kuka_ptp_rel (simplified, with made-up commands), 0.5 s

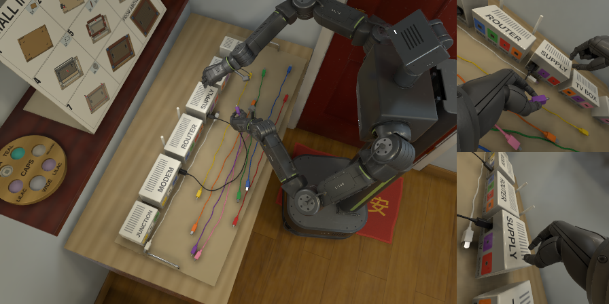R joints 87 40 -109 85 -141 27 -136, 667 -156 130, 35 -7 -93, 78 57 25, 3, tips 13 28 104, 13 51 105, 5 37 62, -8 33 55, -18 33 50. L joints 38 23 -57 99 32 -52 112, 537 -60 102, 4 -89 -45, -84 -27 46, 2, tips 12 -28 104, 13 -49 105, 6 -38 52, -8 -36 47, -19 -35 43. Torso joints 765. Base. Camera 548 707 1397, 1 -41 -91, -100 -8 3

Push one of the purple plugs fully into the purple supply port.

R: PTP_REL {A1 -3.78, A2 -1.87, A3 0.79, A4 -4.36, A5 -2.62, A6 -2.39, A7 0.85}
R: GRIP(3.4)
L: PTP_REL {A1 -1.22, A2 -8.14, A3 4.32, A4 -6.83, A5 -5.84, A6 -7.28, A7 15.97}
L: GRIP(0.0)
